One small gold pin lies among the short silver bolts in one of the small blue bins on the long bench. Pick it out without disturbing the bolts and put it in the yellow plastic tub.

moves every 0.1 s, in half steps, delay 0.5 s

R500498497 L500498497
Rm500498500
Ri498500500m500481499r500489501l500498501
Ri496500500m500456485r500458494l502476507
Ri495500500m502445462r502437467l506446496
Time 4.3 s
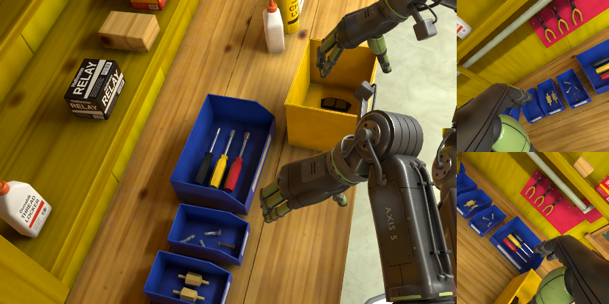C555 R536673409499600500400499508096t515488623i521606624m504606625r487607622l472604602e609674437 L506676341500600501600500492096t515512623i521394624m504394625r487393622l472396602e538652267

Rm502459456r503449447l507439468
Ri498500500m502482469r502477457l505461455
Rl501488464
Rm500499494r500500496l500500486
Rt500501500i500499500m500500495r500500495l500501494
R491504492500498500500t500511501i500489501
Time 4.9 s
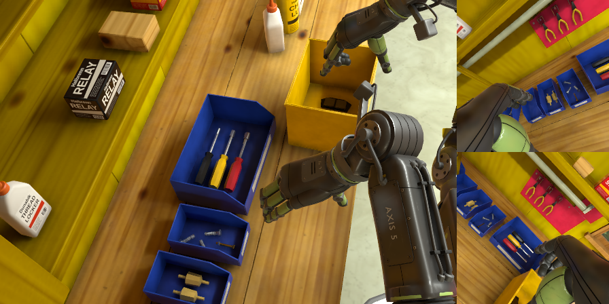C555 R536673409499600500400499508076t515488623i517605624m505553599r488550603l476563606e609674437 L506675341500600500600500492096t515512623i521394624m504394625r487393622l472396602e538652267

R479514487499496502500t500514501i500488501
R461528477499494504500t500514499i499485495
R444542467498490506500t500511493i500486488
R430550461498488506500t501513485i501487483
R425556459498486506500t500510485i501490488
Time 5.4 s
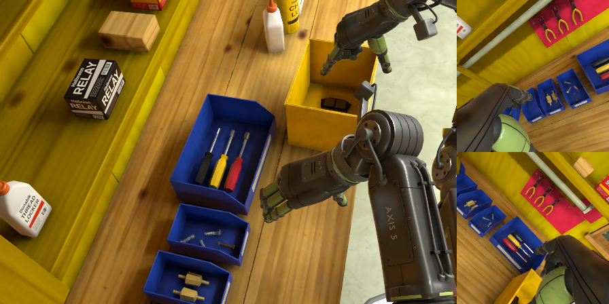C555 R536673409499600500400499508070t515489623i516604624m506544575r490540568l478538561e609674437 L506675341500600500600500492096t515512623i521394624m504394625r487393622l472396602e538652267

R423558455496486507500t501511489i501491494
R423558455496486507500t500505495i500497499
R424556456498486509500i500497500 L500500497
R424558456498486509500
R421558456495486509500t500505499i501494498m500500499r500501498l501501498
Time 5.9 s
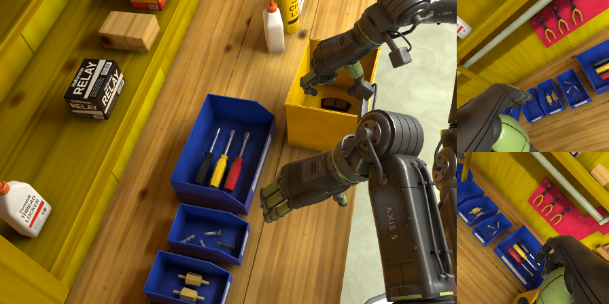C555 R522684402496600499400496500034t516512614i516579611m506544574r490540566l478539560e604675439 L506676341500600500600500492096t515512623i521394624m504394625r487393622l472396602e538652267

R421558456495486509500t500503500i500499500m501500500r500501500l501500500
R423558458496486507500t501505499i501495498m500500499r500500499l500500499
R423558458498488509500t501499501i500502501m500500501r500500501l500500501
R425560459497488510500t501500500
R426562457497486510500t500499500
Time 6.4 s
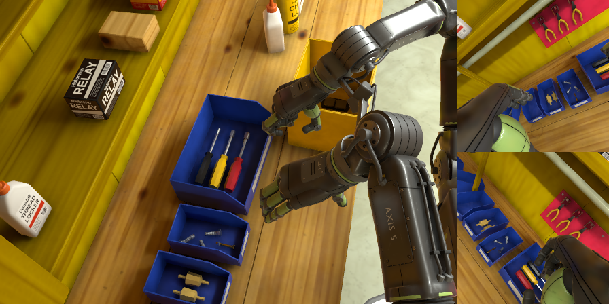C555 R502700391490599495401490486024t516519606i517572608m506544574r490540566l478539560e593672439 L506676341500600500600500492096t515512623i521394624m504394625r487393622l472396602e538652267

R427564459496486507500 L501498498
R429566460496488507500e418520485
R432568463498488509500e417538495
R435570465498488509500e420542492
R445568469498490506500e431540491
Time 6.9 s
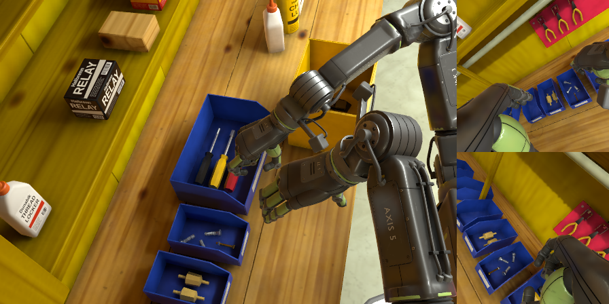C555 R481716379485598490405483475020t517522606i517571608m506544574r490540566l479539560e576669435 L505676341500600500600500492096t515512623i521394624m504394625r487393622l472396602e538652267

R458562475499494504500e443540493
R470546482499496504500e460530495
R481532489499498504500
R491518492
hold
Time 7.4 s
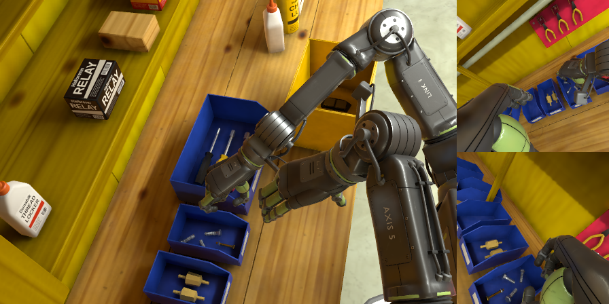C555 R463734369481597486410477464020t517522606i517571608m506544575r490540566l479539560e554675431 L505676341500600500600500492096t515512623i521394624m504394625r487393622l472396602e538652267

R501498498
hold
hold
hold
hold
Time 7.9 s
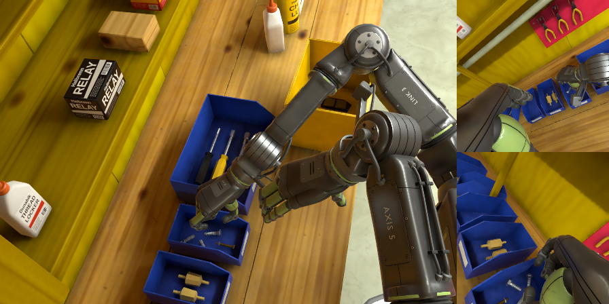C555 R457745366479597484411475462020t517522606i517571608m506544575r490540566l479539560e544681429 L505676341500600500600500492096t515512623i521394624m504394625r487393622l472396602e538652267

R503494497
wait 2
R503500497500498500500t500501500i500499500
R503514497503496500500t500505500i500495500
R503530497504494498500
R505554497507490495500t500501500i500499499r500500499
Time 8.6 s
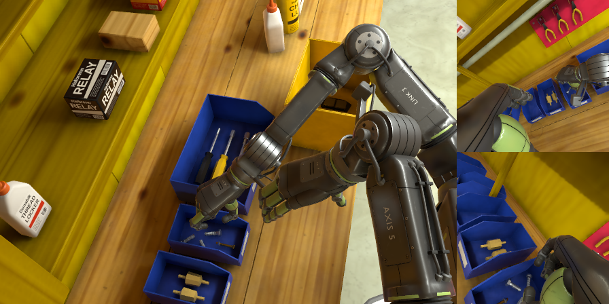C555 R457744366479596484411474462020t517522606i517571608m506544575r490540566l479539560e544681429 L505676341500600500600500492096t515512623i521394624m504394625r487393622l472396602e538652267

R505568497507488495500t500503499i500497498m500500498r500500498l500500498
R505572497505492497500t500498500i500499500m500500499r500500499l501500500
R503562497503496500500t500501500i500496500m500500499r500500499l500500499e479532500
R503546497t500500501i500500501m500500501r500500501l500500501e485532505
R503530500t500503500i500498500l501500500e490524505
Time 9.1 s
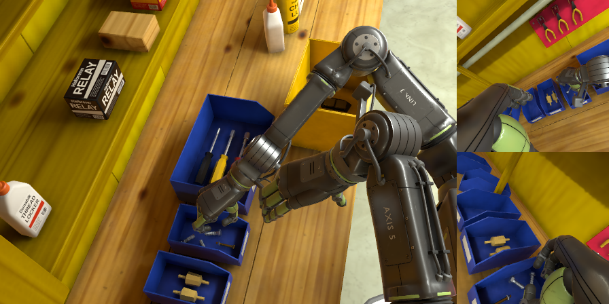C555 R457749366481597485412476458014t517526606i517567608m506544574r490540566l479539560e543682429 L505676341500600500600500492096t515512623i521394624m504394625r487393622l472396602e538652267

R501512498t501500500i500501500l500500501e496512502
Ri500501500e497506500
Rt500499500
hold
R503502500
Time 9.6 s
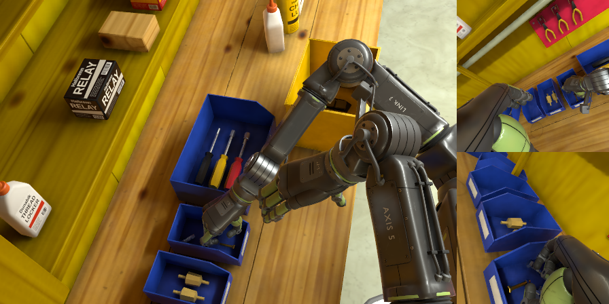C555 R457765366483598488414480453013t517527606i518565607m506543573r490540565l478539559e537689428 L505676341500600500600500492096t515512623i521394624m504394625r487393622l472396602e538652267

R503512500
R503522500501500498500
R501524498
R503522497
R503518497
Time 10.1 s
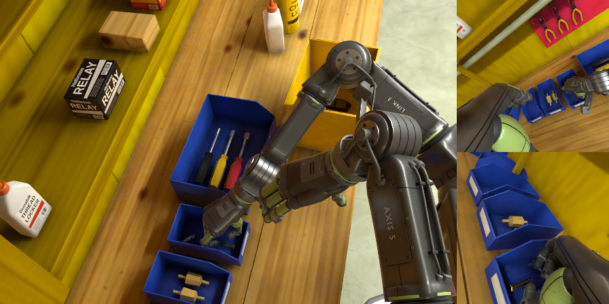C555 R457767366483598488414479453013t517527606i518566607m506544574r490540566l478539560e537691429 L505676341500600500600500492096t515512623i521394624m504394625r487393622l472396602e538652267

R503512497
R501506498
hold
hold
hold
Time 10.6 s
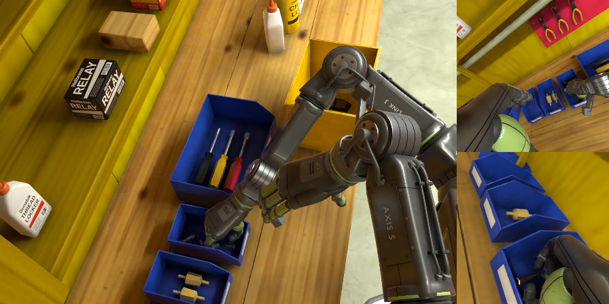C555 R458773366484598488414480453013t517527606i518566607m506544574r490540566l478539560e535695429 L505676341500600500600500492096t515512623i521394624m504394625r487393622l472396602e538652267

R501500498t500504501i500495501
R501498498
Ri501495500
Rt501503500i501494500
Rt501503500i501494500
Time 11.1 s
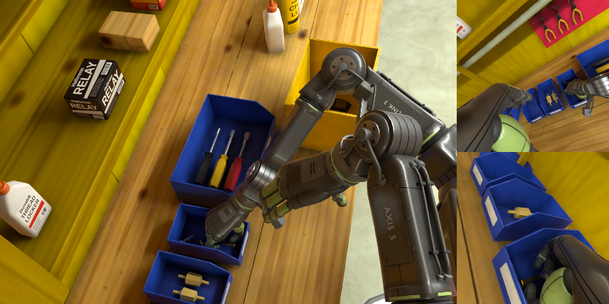C555 R458774366484598488414480453013t517527606i517566607m506544574r490540566l478539560e535696429 L505676341500600500600500492096t515512623i521394624m504394625r487393622l472396602e538652267

R501500498t500499500i500495500
Rt500497499i501494499
R501500498i501494499
Rt500501500i500498499l501500499
Rt500505499i500498498m500500498r500500498l501500498
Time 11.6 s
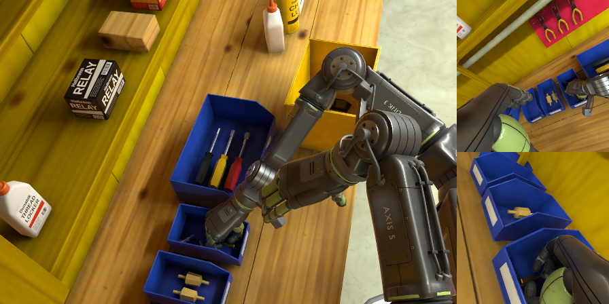C555 R458773366484598488414480453006t517531607i518559608m506543574r490540566l478539560e535696429 L505676341500600500600500492096t515512623i521394624m504394625r487393622l472396602e538652267

Rt501507498i501497497m500500497r500500497l501500497
Rt501507497i501496497m500500497r500500497
Rt501505499i501495498m500500497r500500497l501500497
Rt500504499m500500497r500500497
Rt500504499i501494498m500500497r500500497l500500498
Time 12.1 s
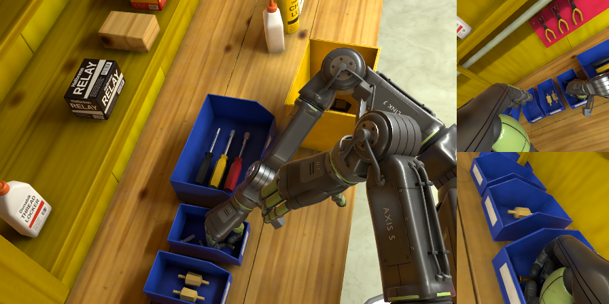C555 R458774366484598488414480453002t517531606i519553608m506543574r490540566l479539559e535696429 L505676341500600500600500492096t515512623i521394624m504394625r487393622l472396602e538652267

Rt500505498m500500497r500500497l500500498
Ri501494497m500500497l500500498
R501496498t500506498m500500497r500501497l500501498
R501490498
R503478497m500501497l500501498
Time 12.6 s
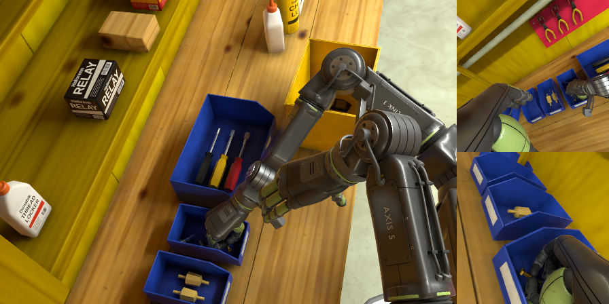C555 R457774366484598488414480453000t518536605i520551607m506544570r490540562l479539556e535696430 L505676341500600500600500492096t515512623i521394624m504394625r487393622l472396602e538652267

R503468497
R503466497i499494496r500501499l500501499
R501472498
R501482498
R501490498t502506497r499501499
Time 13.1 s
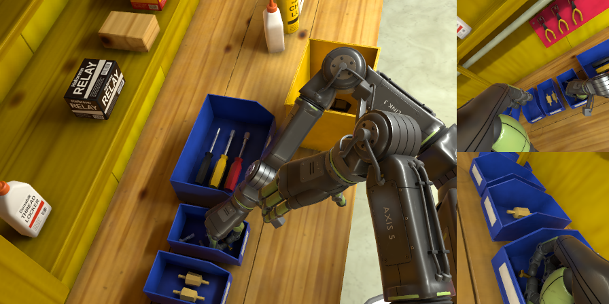C555 R457773366484598488414480453000t518536606i522550608m506544565r490541557l479540552e535696429 L505676341500600500600500492096t515512623i521394624m504394625r487393622l472396602e538652267

hold
hold
hold
hold
hold
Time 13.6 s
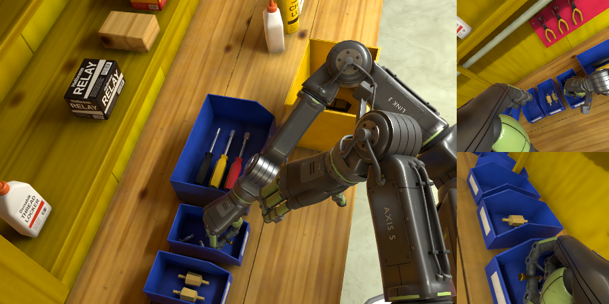C555 R458767366484598488414480453000t517536606i524549607m506545563r490542556l478541551e537689428 L505676341500600500600500492096t515512623i521394624m504394625r487393622l472396602e538652267

R501500496
hold
R503498497t504506497i497494496r500501500
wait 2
R501484498i501495497e504494501
R501466498
R503444497
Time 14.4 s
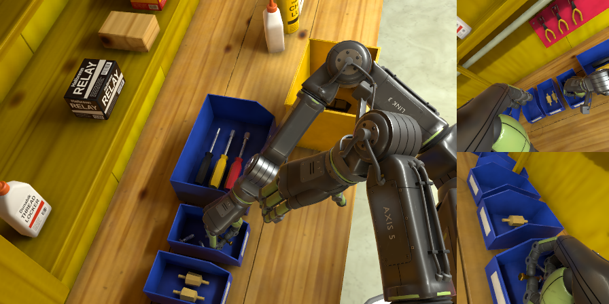C555 R458767366484598488414480453000t517536606i524549607m506545563r490542556l478541551e537689428 L505676341500600500600500492096t515512623i521394624m504394625r487393622l472396602e538652267

R503428497
R503408497
R504396501
R514394512498506499500e538484520
R523400525498514496500t500506497i501495496e547480519
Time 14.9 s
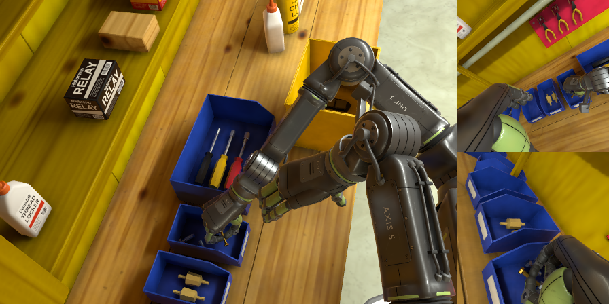C555 R458762366484598488414480453000t520535606i520550608m506545563r490543556l478541551e538687427 L505676341500600500600500492096t515512623i521394624m504394625r487393622l472396602e538652267

R537414543500522494500e558474521
R550428556500528494500e569476525
R557444565499534492500
R561458571498536490500
R561468571498536490500
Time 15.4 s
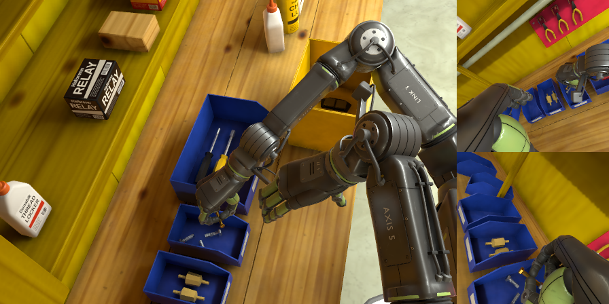C555 R459737368484598488412480456000t520535606i520550608m506545563r490543556l478541551e546679429 L505676341500600500600500492096t515512623i521394624m504394625r487393622l472396602e538652267

R561476571498536490500
R561484571501538490500
R561488573501538490500
R561492573498536490500
R561496573498536490500
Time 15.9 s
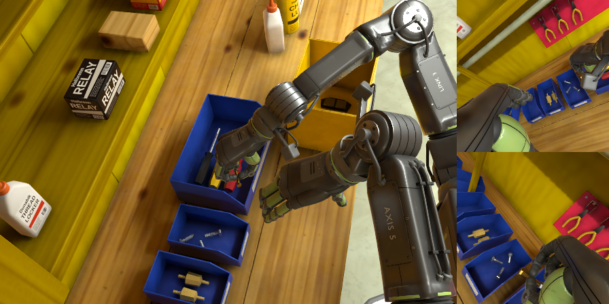C555 R473722385487599490403486483000t519536606i520551608m506545563r490543556l478541551e564674436 L505676341500600500600500492096t515512623i521394624m504394625r487393622l472396602e538652267

R559498572501536490500
R559500572501538490500e543542524
R559500572499538489500
R559502572499536489500
R559500572501536490500
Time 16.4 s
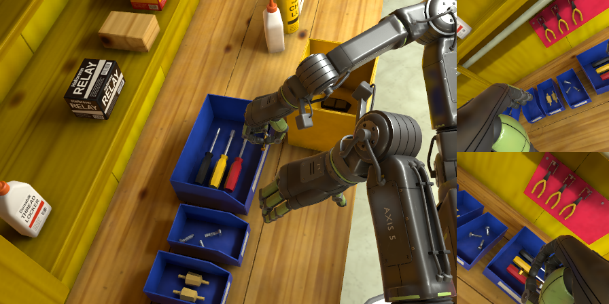C555 R489718405492599491401494516000t519536606i520551608m506545563r490543556l478541551e582678443 L505676341500600500600500492096t515512623i521394624m504394625r487393622l472396602e538652267

R561500573501538490500
R560500575501538490500
R560502575499536489500e514562515
R558502574499536489500e527528502
R558500574501538490500e560474483
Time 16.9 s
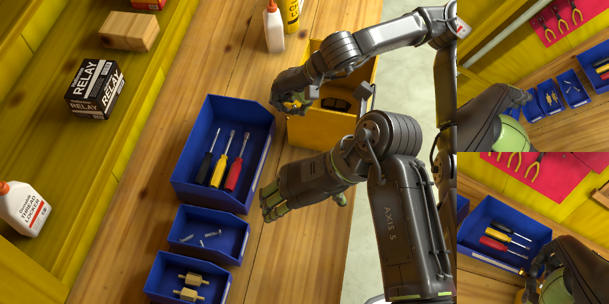C555 R506719424498600491412502547000t519536606i520551608m506545563r490543556l478541551e594690449 L506676341500600500600500492096t515512623i521394624m504394625r487393622l472396602e538652267

R559498569501536490500e570452473
R556498564499532492500e558466476
R544498553501528493500e537482484
R536500544501522493500
R524500531501516496500
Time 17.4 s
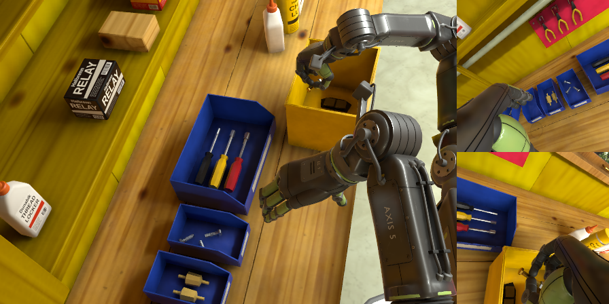C555 R521719444503599489433510573000t519536606i520551608m506545563r490543556l478541551e600704453 L505676342500600500600500492096t515512623i521394624m504394625r487393622l472396602e538652267

R516498519500510497500
R506496508
R502496501
hold
hold
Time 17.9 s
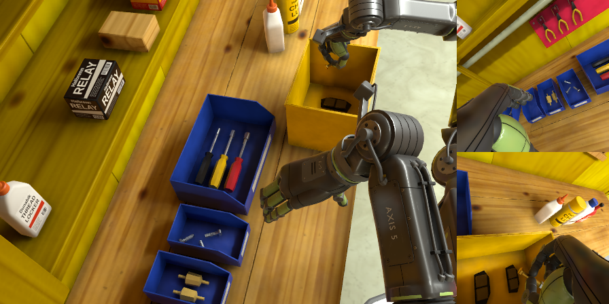C555 R534719459506599487455515588000t519536606i520551608m506545563r490543556l478541551e613696447 L506676341500600500600500492096t515512623i521394624m504394625r487393622l472396602e538652266

hold
hold
R497498497
hold
R497498497
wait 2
R498508499498496499500t499506497i500494496
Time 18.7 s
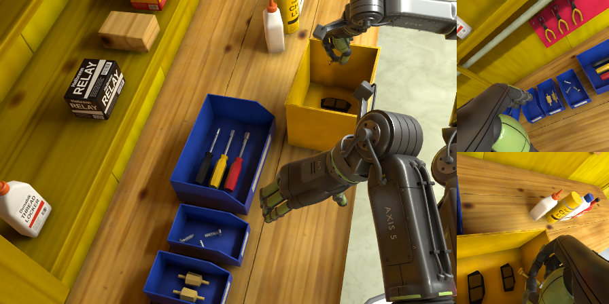C555 R536719461507599487457515589000t519536606i520551608m506545563r490543556l478541551e614696447 L506676341500600500600500492096t515512623i521394624m504394625r487393622l472396602e538652266

R497518497497488497500
R495532496494478498500
R495544496493470496500
R495552496491466495500
R494554495490466494500
R494554495490466494500
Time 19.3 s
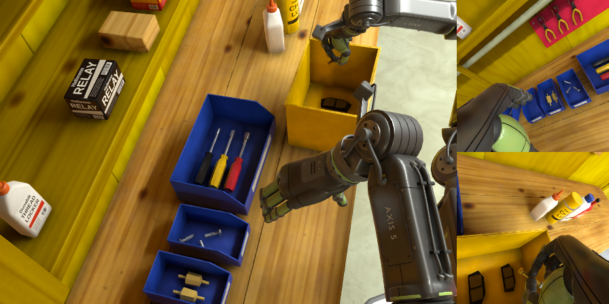C555 R535720461507599486456516589000t519536606i519551608m506545563r490543556l478541551e614696447 L506676341500600500600500492096t515512623i521394624m504394625r487393622l472396602e538652266

R494556495490464494500
R494562495491464495500
R494570495491464495500
R495584496492468493500
R497596495494474495500
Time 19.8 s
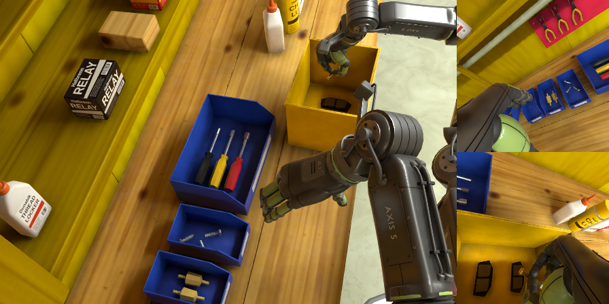C555 R534732461516597482436524573000t518536606i519551608m506545563r490543556l478541551e616700447 L506676341500600500600500492096t515512623i521394624m504394625r487393622l472396602e538652266

R498592496497484497500
R500578497498492499500
R500558497
R500542497
R500526497e499506502
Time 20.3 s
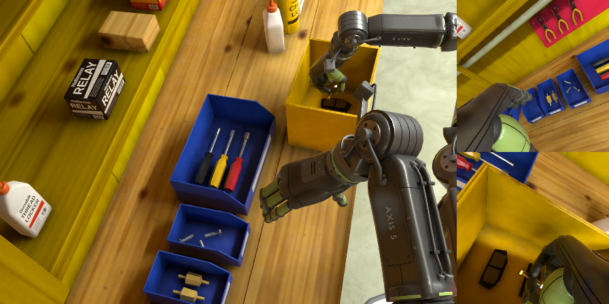C555 R533751460528594481418534546000t518536606i519551608m506545563r490543556l478541551e615703449 L506676341500600500600500492096t515512623i521394624m504394625r487393622l472396602e538652266

R501516498e502508501
R498506499
hold
R501500498500500500500
hold
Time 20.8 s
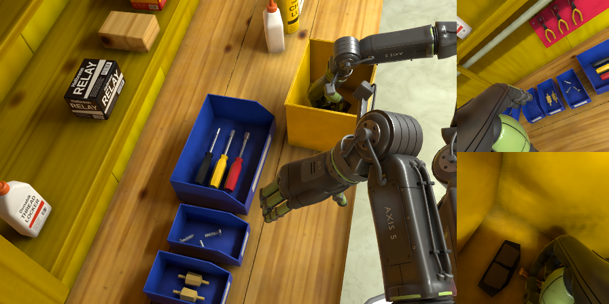C555 R533771459531593481415536538000t518536606i519551608m506545563r490543556l478541551e613704449 L506676341500600500600500492096t515512623i521394624m504394625r487393622l472396602e538652266

Rt500504498i501495497
R498498499t500502499i500498499
R498496499t500499500i500501500
Rt500497500i500503500
Rt500495500i499506500
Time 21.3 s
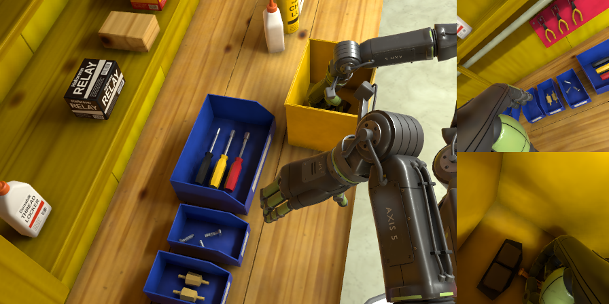C555 R533773459530593481415535539000t518535606i519551608m506545563r490543556l478541551e613705450 L506676341500600500600500492096t515512623i521394624m504394625r487393622l472396602e538652266

Rt500494501i499511500m500499505r500498503l500500503
Rt499500500i498512500m500499506r500497504l500499503
R501496498t499498500i498514500m500499508r500498506l501498506
R501486498t499490501i497523499m500500506l501499503
R498472499i497521499m500500505l500500503
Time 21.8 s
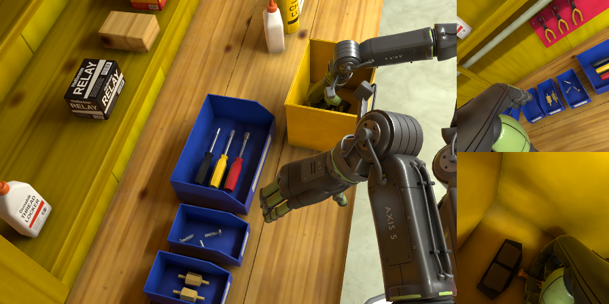C555 R533773460530593481415536539000t518534606i519552608m506545563r490543556l478541551e613705450 L506676341500600500600500492096t515512623i521394624m504394625r487393622l472396602e538652267

R498448499500500500500i499510499r500500502l500500502
R500426497t499497499i500497501r500500502
R500410497502500504500i501493502r500500502
R500402497502500507500r500500502l501500501
R501398498503500508500
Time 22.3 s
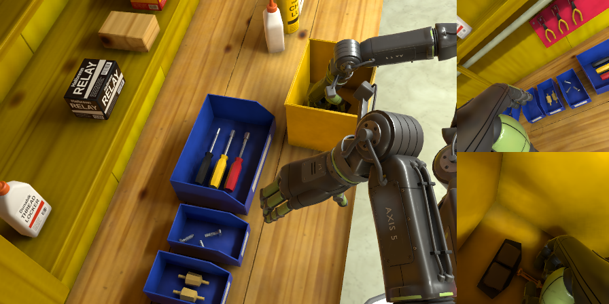C555 R533771460530593481415535539015t517527607i517570607m506543571r490540562l478540556e614705449 L506676341500600500600500492096t515512623i521394624m504394625r487393622l472396602e538652266

R501398498507500511500i500499500
R500400497507500514500l500499501e504502498
R501404496507502514500e499506502
R501416496505502512500
R501430498504500511500
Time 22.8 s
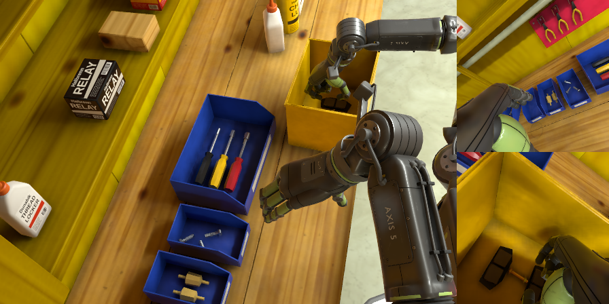C555 R533752459527594482414532539026t516519607i516576608m506543574r490540565l478540559e616704448 L506676341500600500600500492096t515512623i521394624m504394625r487393622l472396602e538652266

R500450497503500508500
R500468497503500505500
R500484497
hold
hold
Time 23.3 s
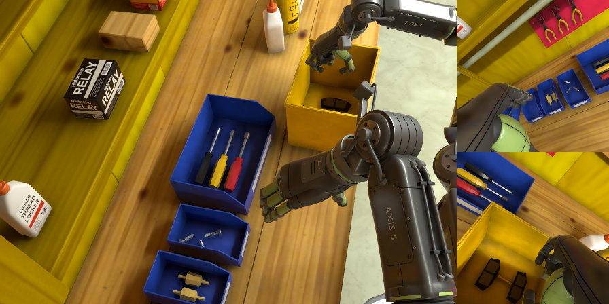C555 R533727459516598488411520542025t516519606i516575608m506543574r490540566l479539560e616704448 L506676341500600500600500492096t515512623i521394624m504394625r487393622l472396602e538652266

hold
hold
hold
hold
hold
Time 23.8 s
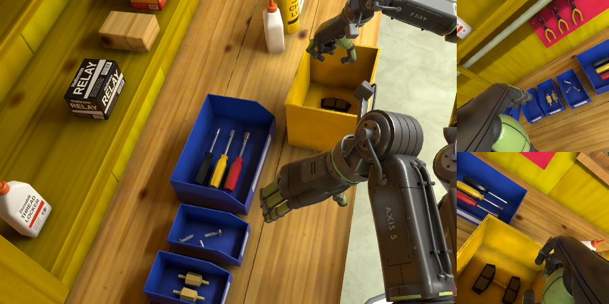C555 R533719459511599490410515542025t516519606i516575608m506543574r490540566l479539560e616704448 L506676341500600500600500492096t515512623i521394624m504394625r487393622l472396602e538652267

hold
hold
hold
hold
hold
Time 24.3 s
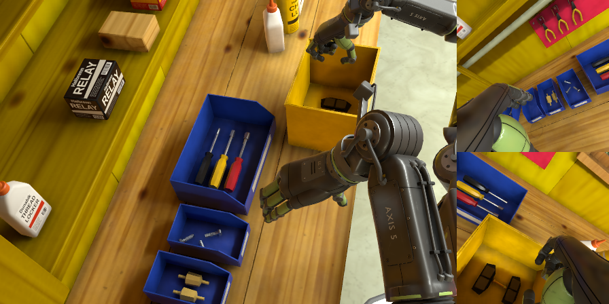C555 R533719459512599490410515542025t516519606i516575608m506543574r490540566l479539560e616704448 L506676341500600500600500492096t515512623i521394624m504394625r487393622l472396602e538652266

hold
hold
hold
hold
hold
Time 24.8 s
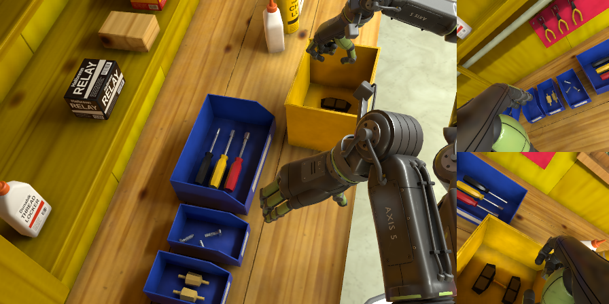C555 R533719459512599490410515542025t516519606i516575608m506543574r490540566l479539560e616704448 L506676341500600500600500492096t515512623i521394624m504394625r487393622l472396602e538652266

done
